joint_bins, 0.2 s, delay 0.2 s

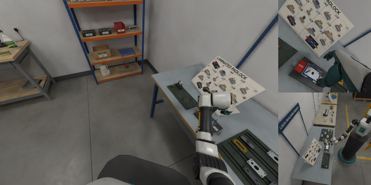R joints 29 6 81 -25 -84 47, 554 -362 113, 0 -4 -100, 61 -79 3, 80, tips 15 2 125, 24 96 126, 6 97 125, -10 40 67, -21 39 60. Torso joints 441. Base. Camera 70 18 691, 66 18 -73, 26 -96 0

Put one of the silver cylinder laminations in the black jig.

122 147 131 152 127 129 134 128 129 128 128 121 128 128 122 128 128 128 128 128 128 128 128 128 128 128
